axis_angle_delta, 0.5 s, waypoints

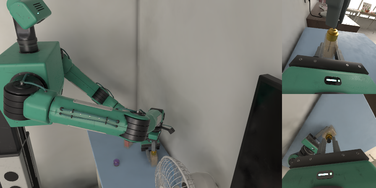R 605 -8 121, -1 1 -100, -43 -90 0, 22. L 604 -9 34, 4 -96 -27, -100 -4 0, 36. Base. Camera 374 -1012 975, 13 88 -46, 99 -14 1

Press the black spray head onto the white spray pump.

right position: 0.1 -0.1 1.2; rotation: 0.87 -0.17 -0.46 0.1; gripper: 1.8
left position: 0.0 0.0 -0.1; rotation: 0.63 0.73 -0.24 0.3; gripper: 2.6
base: 0.0 0.0 0.0
